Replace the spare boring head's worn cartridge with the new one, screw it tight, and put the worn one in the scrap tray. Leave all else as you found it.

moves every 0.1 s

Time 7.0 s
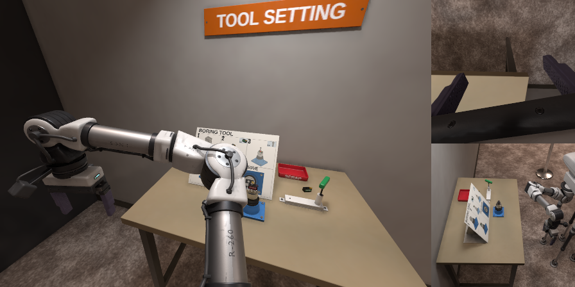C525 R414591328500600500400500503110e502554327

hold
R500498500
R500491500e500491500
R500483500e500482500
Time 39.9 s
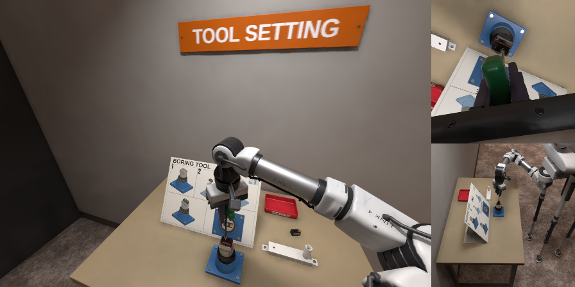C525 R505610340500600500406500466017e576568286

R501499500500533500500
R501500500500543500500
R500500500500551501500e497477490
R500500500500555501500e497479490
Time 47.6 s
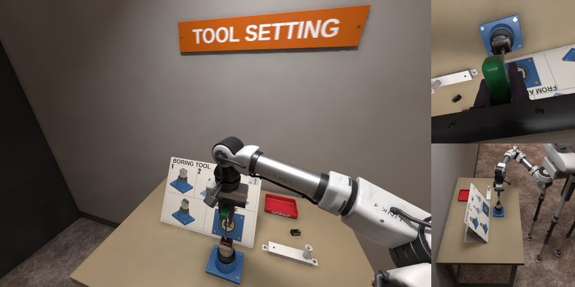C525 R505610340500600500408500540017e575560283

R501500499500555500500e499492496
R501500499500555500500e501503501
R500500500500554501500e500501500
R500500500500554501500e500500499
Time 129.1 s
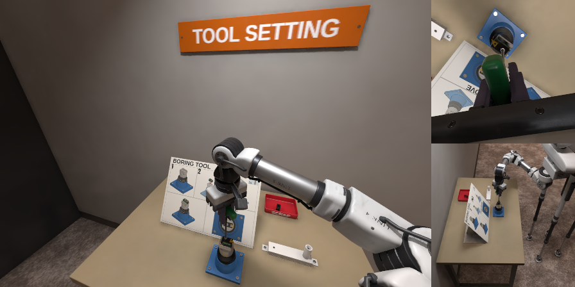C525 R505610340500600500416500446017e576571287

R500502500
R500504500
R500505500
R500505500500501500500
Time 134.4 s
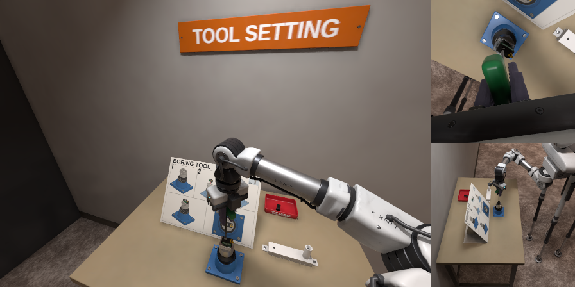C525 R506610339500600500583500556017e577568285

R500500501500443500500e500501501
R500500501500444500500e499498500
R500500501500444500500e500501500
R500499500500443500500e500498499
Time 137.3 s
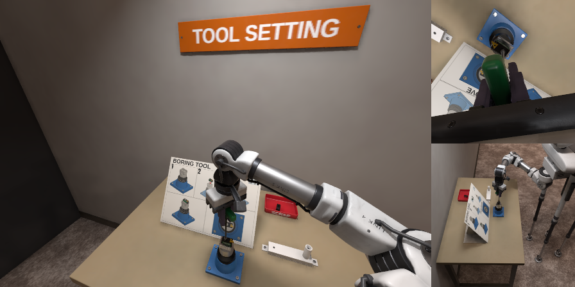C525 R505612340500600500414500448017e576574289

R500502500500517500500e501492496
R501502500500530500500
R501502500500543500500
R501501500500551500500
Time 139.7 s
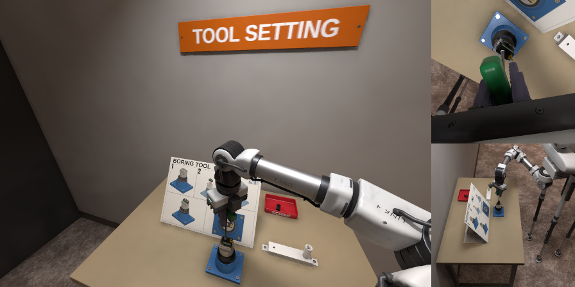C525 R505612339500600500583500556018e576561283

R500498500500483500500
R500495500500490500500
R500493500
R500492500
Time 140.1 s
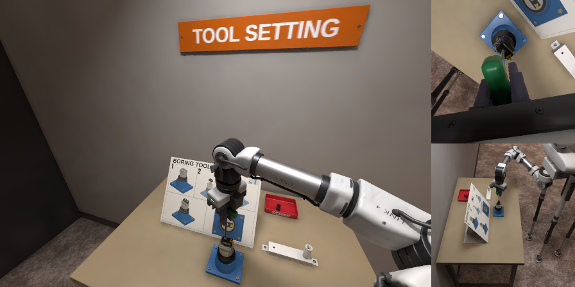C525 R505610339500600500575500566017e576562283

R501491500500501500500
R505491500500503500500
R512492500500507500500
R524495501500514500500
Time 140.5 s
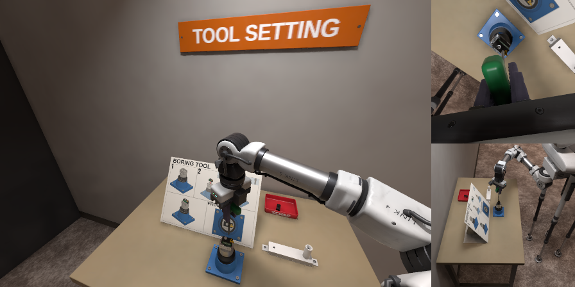C525 R509607339500600500580500559017e576560281

R536498501500521500500
R546500502500527500500
R553500502500531500500
R556500502500533500500
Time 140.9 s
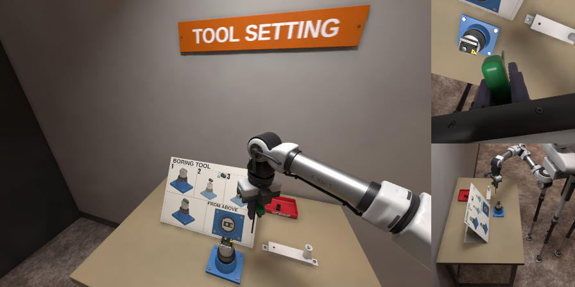C525 R530607340499600500598501521017e581559268

R556500502500534499500
R556501502500534499500e505500476
R555503502500533499500
R555509502500533500500
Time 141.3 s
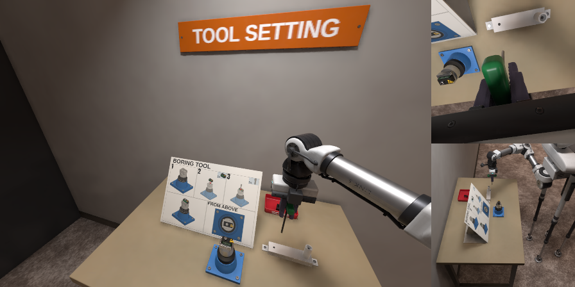C525 R554608342500600500595500470017e583559258

R555514502500533500500
R550522502500530500500
R544528502500526499500
R532532501500519499500
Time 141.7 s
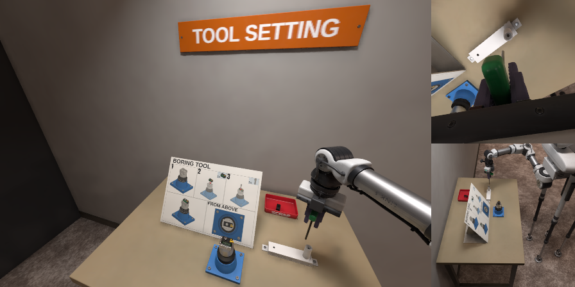C525 R575618343499600499574500433017e585562253

R520534501501512499500
R509534501501506499500
R503533500
R500533500
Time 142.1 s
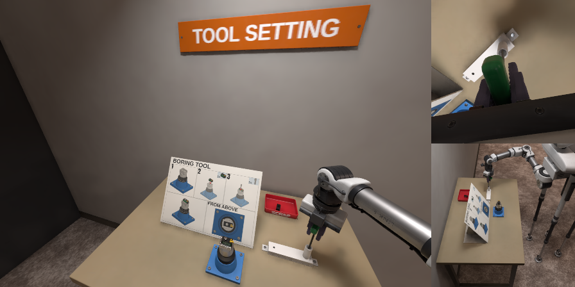C525 R578633343500600500568500427017e587569253

R499532500
R499526500
R500519500
R500512500
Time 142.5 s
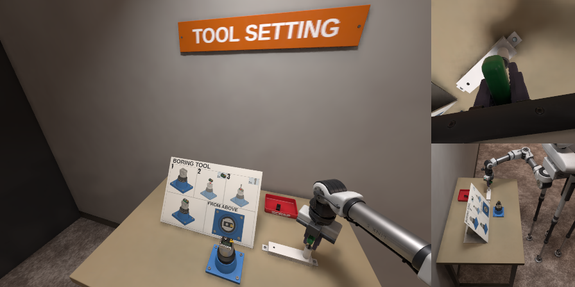C525 R578643343500600500569500427017e588574253

R500506500
R500503500
hold
hold
R500501500500500500515
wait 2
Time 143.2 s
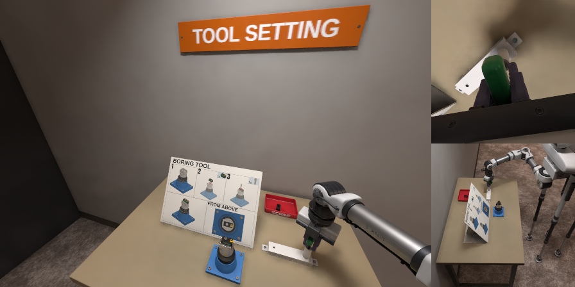C525 R578645343500600500569500427017e588575254

hold
hold
hold
hold
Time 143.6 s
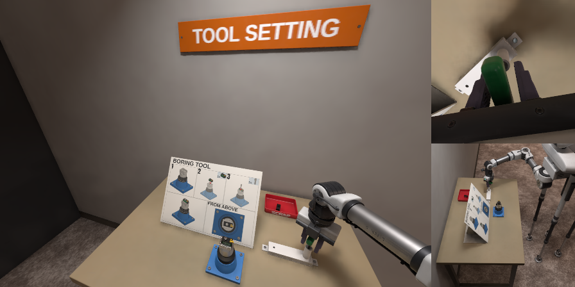C525 R578645343500600500569500427032e588575254

hold
R500494500
R500487500
R500477500
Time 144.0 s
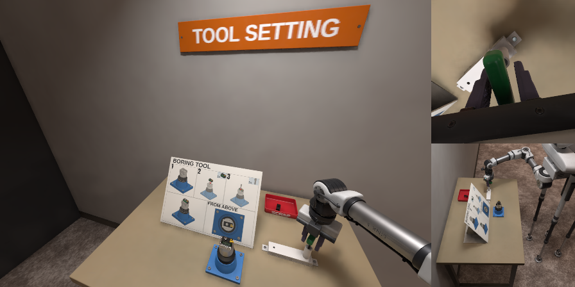C525 R578641343500600500569500427032e588574253

R500467500
R500460500
R499457499500500500540
R497462497500500500540
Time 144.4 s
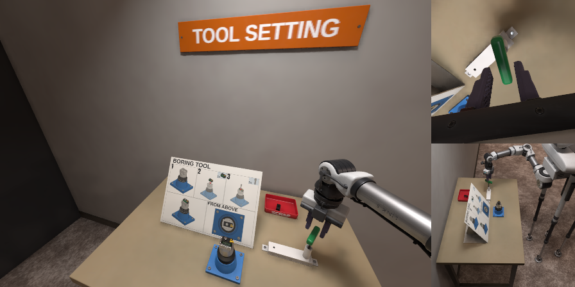C525 R578624343500600501569500427033e586566252

R495471493500500500540
R490483488499500501540
R485493483499500501527
R484498480e500498483
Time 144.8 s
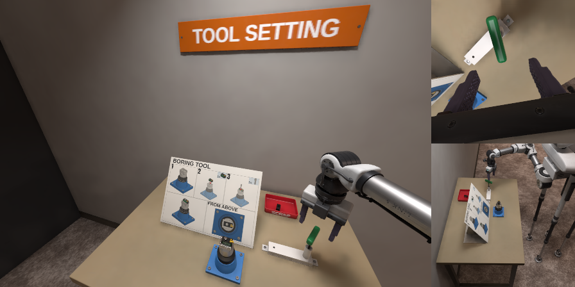C525 R573617337500600500569500427078e585561248

R485499481e500499484
R489500486e500500488
R493500492500500500500
R496501496
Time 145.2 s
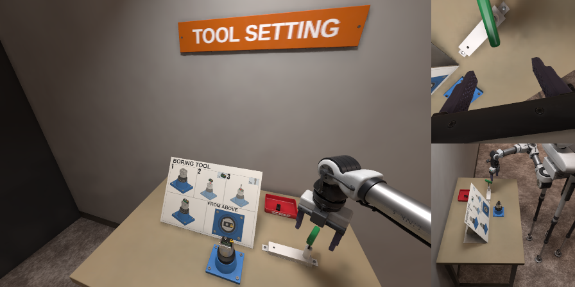C525 R569617331500600500569500427081e585561242

hold
hold
hold
hold
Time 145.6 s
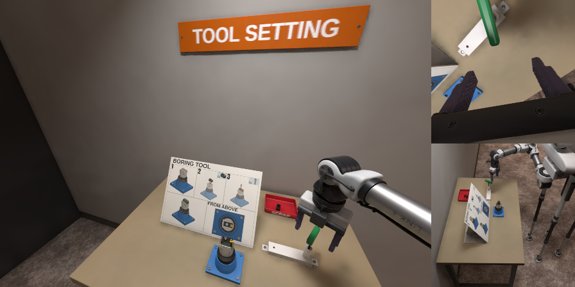C525 R569617331500600500569500427081e585561242

hold
hold
hold
hold
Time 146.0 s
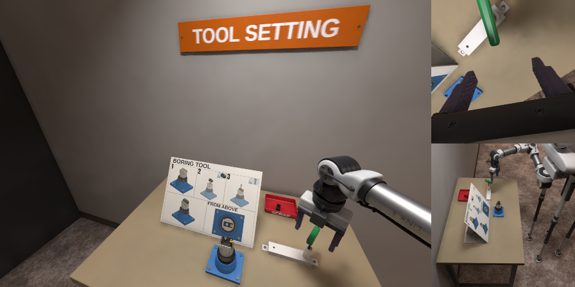C525 R569617331500600500569500427081e585561242

done
